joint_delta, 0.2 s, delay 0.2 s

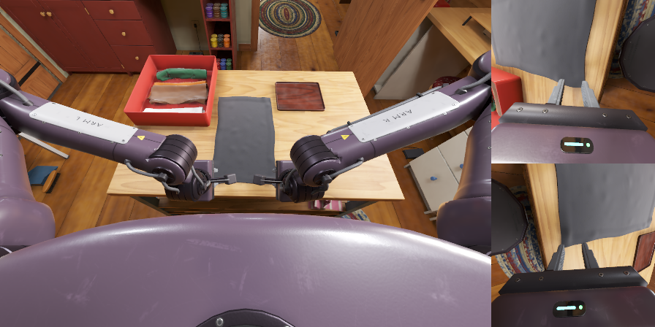R joints 97 34 -123 140 -63 -45 97, 326 -100 66, 46 12 -88, 88 0 47, 33. L joints 92 39 -119 140 -65 -47 93, 329 105 64, 47 -12 -88, -88 -1 -47, 33. Torso joints 710. Base. Head 0 63. Camera 97 0 604, 46 0 -89, 0 -100 0

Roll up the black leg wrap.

R562529579435501799442507 L551512596433471798466507 T499 B500500500 E500500
